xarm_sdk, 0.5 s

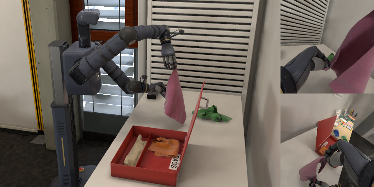R 575 -92 1187, 22 -5 -97, 7 -100 6, 0, tips 13 48 120, 21 53 125, 4 54 124, -13 51 122, -28 52 110. L 555 -26 989, 81 -27 -51, -46 -84 -28, 0, tips 15 -41 126, 17 -53 126, 3 -48 126, -13 -47 122, -28 -49 110. Base. Camera 482 -1882 1747, -5 92 -38, 100 6 0
right.set_servo_cartesian([574.9, -92.4, 1187.1, 176.4, -12.5, 4.6])
right.set_gripper_position(0)
right.move_thumb(13.1, 48.3, 120.4)
right.move_index(21.3, 53.1, 124.8)
right.move_middle(4.1, 54.0, 124.2)
right.move_ring(-12.7, 50.6, 121.9)
right.move_little(-27.9, 52.4, 109.5)
left.set_servo_cartesian([555.2, -26.0, 989.5, -151.0, -54.0, -53.0])
left.set_gripper_position(0)
left.move_thumb(14.9, -41.1, 125.9)
left.move_index(16.7, -53.2, 126.1)
left.move_middle(3.3, -48.1, 126.3)
left.move_ring(-12.6, -47.0, 121.7)
left.move_little(-27.8, -49.1, 109.5)
base.move(0.0, 0.0, 0.0)

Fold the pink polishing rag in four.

right.set_servo_cartesian([564.9, -98.6, 1187.8, 175.1, -16.0, 20.5])
right.move_thumb(16.6, 57.2, 116.5)
right.move_index(20.1, 44.5, 120.8)
right.move_middle(4.3, 51.6, 123.1)
left.set_servo_cartesian([556.8, -5.4, 1007.0, -153.0, -45.8, -62.4])
left.set_gripper_position(5)
left.move_thumb(17.2, -66.9, 116.3)
left.move_index(19.2, -35.8, 120.1)
left.move_middle(4.5, -41.0, 122.5)
left.move_ring(-12.6, -46.9, 121.7)
left.move_little(-27.9, -49.6, 109.6)
